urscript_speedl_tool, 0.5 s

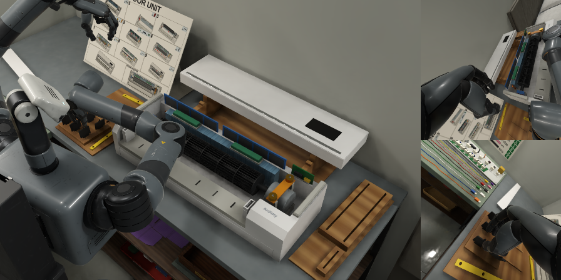R -466 1070 1211, 6 100 -3, -77 7 64, 23, tips 16 27 124, 25 66 125, 6 66 125, -13 40 66. L -341 740 1240, 2 100 3, -98 2 -18, 35, tips 17 -21 124, 26 -73 125, 6 -73 124, -13 -41 66. Base. Camera 1165, 0 69 72, 100 0 0

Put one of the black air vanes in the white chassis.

speedl(in_tool([-0.001, 0.001, 0.011, 0.00, 0.00, 0.00]), a=5) # right
rq_move(194) # right
set_thumb([0.000, 0.000, 0.000]) # right
set_index([0.000, 0.000, 0.000]) # right
set_middle([0.000, 0.000, 0.000]) # right
set_ring([0.000, 0.000, 0.000]) # right
speedl(in_tool([0.000, 0.000, 0.000, 0.00, 0.00, 0.00]), a=5) # left
rq_move(160) # left
set_thumb([0.000, 0.000, 0.000]) # left
set_index([0.000, 0.000, 0.000]) # left
set_middle([0.000, 0.000, 0.000]) # left
set_ring([0.000, 0.000, 0.000]) # left
set_base([0.000, 0.000, 0.000])
